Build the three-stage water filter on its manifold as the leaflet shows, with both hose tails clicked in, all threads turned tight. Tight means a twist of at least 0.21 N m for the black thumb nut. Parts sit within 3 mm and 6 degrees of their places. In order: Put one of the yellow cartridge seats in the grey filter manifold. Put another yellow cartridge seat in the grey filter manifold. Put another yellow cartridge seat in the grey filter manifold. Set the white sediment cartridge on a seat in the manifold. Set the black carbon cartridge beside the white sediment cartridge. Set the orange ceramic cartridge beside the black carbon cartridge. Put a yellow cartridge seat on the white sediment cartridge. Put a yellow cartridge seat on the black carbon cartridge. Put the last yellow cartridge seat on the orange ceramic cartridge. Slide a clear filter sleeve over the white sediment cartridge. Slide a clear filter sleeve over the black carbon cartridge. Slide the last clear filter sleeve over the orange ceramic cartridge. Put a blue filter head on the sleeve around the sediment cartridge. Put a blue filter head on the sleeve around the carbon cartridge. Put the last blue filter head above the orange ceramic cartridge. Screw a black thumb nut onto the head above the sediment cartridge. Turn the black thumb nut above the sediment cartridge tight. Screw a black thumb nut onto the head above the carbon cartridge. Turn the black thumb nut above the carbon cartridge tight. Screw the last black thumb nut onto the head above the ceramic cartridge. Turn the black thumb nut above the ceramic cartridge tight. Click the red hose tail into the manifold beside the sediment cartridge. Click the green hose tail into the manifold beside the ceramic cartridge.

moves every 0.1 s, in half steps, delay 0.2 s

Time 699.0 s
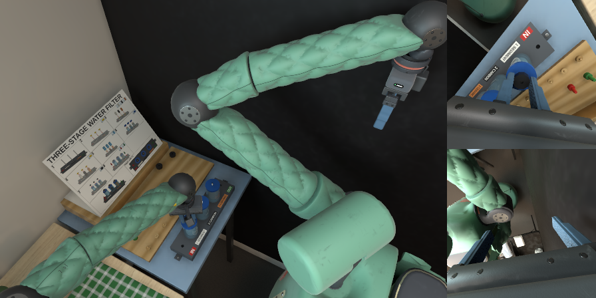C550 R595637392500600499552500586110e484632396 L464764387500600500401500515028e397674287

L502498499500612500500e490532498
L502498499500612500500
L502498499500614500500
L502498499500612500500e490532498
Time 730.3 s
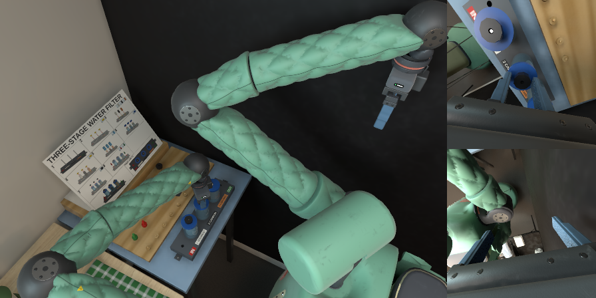C550 R595637392500600499552501586110e484632396 L475764407501600500446501584038e403679309

L501496496500390500500
L500498498500388500500e511476505
L502496499500388502500
L502498499500388500500
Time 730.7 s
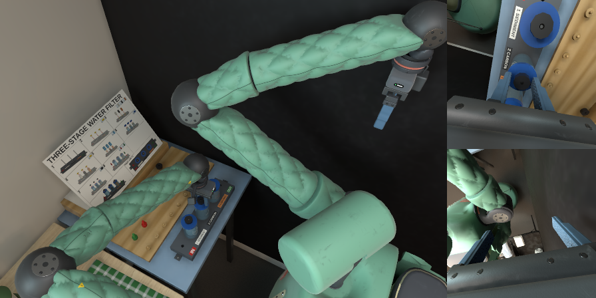C550 R595637392500600499552501586110e484632396 L475764407501600500402500522038e405673309

L502496499500388500500
L500498498500390500500e514470503
L501496496500390500500
L501496496500390500500
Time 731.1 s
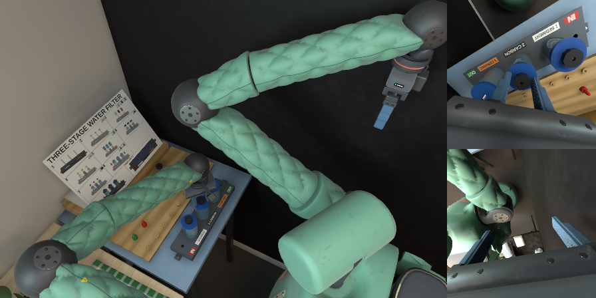C550 R595637392500600499552501586110e484632396 L475764407500600500416500446038e408665310

L500496498500390500500
L500498498500388500500e522464510
L500498498500390502500
L501496496500390502500
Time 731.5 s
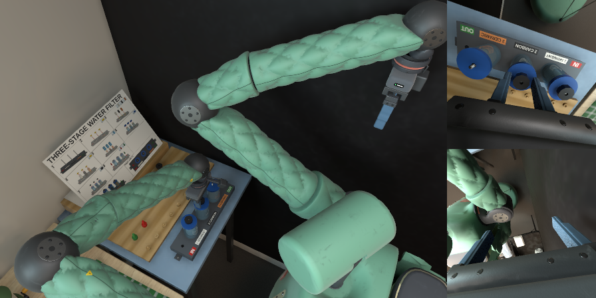C550 R595637392500600499552501586110e484632396 L475764407500600500478500402038e412657311

L501496496500416500500
L500496498500458500500
hold
hold
